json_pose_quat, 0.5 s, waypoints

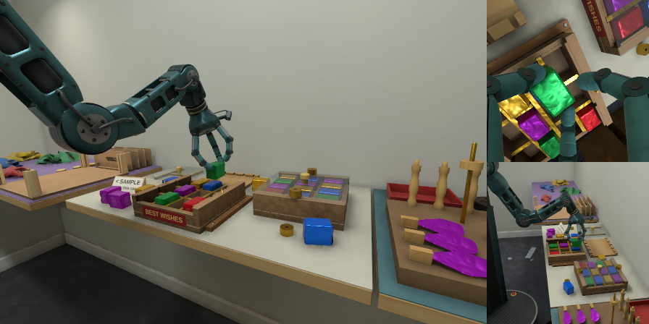R 508 228 130, 28 -28 -92, -27 -94 20, 46, tips 0 -36 152, 18 10 148, -32 18 152. Base. Camera 356 -403 261, 33 92 -21, 94 -34 -4
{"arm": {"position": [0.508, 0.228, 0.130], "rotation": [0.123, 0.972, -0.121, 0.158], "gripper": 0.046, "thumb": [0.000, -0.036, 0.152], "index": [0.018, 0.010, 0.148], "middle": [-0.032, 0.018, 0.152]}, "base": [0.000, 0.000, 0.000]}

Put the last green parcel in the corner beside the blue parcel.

{"arm": {"position": [0.527, 0.199, 0.119], "rotation": [0.133, 0.964, -0.160, 0.164], "gripper": 0.031, "thumb": [0.000, -0.025, 0.149], "middle": [-0.017, 0.010, 0.147]}}
